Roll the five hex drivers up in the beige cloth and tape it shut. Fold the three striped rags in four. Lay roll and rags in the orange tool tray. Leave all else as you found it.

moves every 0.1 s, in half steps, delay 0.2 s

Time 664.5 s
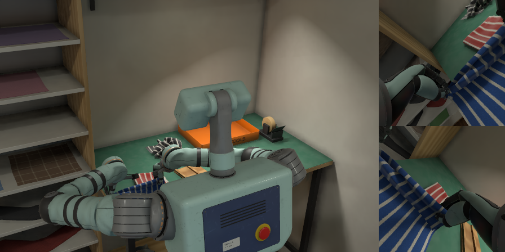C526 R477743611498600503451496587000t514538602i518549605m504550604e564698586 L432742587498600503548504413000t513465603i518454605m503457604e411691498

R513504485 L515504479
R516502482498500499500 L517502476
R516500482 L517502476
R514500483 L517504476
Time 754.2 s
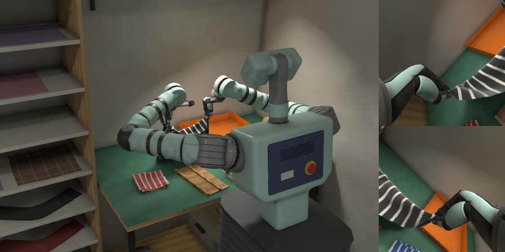C526 R526698682497600505452495588000t512526604i517537604m504539604e608684669 L482697658497600505548506412000t512472604i517461604m503457603e455671574

R517452473503500502500 L518450471502500501500
R513462478 L515460479502500501500
R510474485502500501500 L508474486502500501500
R505486493 L506486492
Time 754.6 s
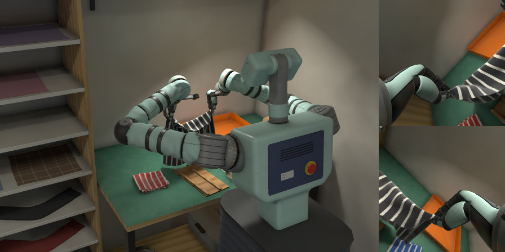C526 R529688677495600507452492588000t512527604i517537604m504539604e609677671 L485687653496600507548508413000t512472604i517461604m503457603e453664571

hold
hold
hold
hold
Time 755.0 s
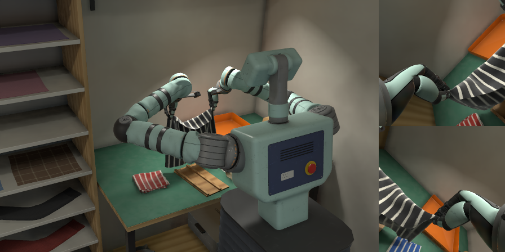C526 R530687676495600507453491588000t512527604i517537604m504539604e609676671 L485686652496600507548508413000t512472604i517461604m503457603e453663571

hold
hold
hold
hold
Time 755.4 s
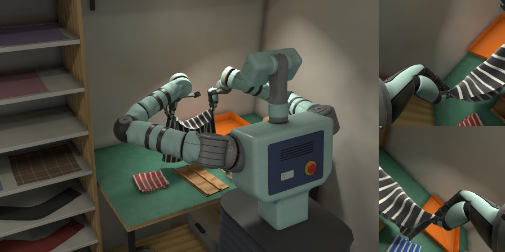C526 R530687676495600507453491588000t512527604i517537604m504539604e609676671 L485686652496600507548508413000t512472604i517461604m503457603e453663571

hold
hold
hold
hold
